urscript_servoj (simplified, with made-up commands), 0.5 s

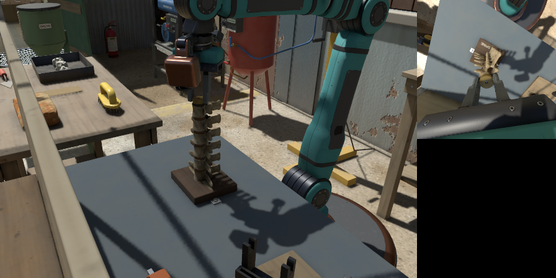R joints -6 -17 105 0 92 -40, 476 46 261, 0 0 -100, -72 69 0, 29. Camera 794 828 579, -36 -81 -46, -91 40 0
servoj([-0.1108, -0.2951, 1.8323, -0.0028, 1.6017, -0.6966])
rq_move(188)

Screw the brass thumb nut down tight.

servoj([-0.1134, -0.2928, 1.8308, -0.0060, 1.6023, 0.5778])
rq_move(255)
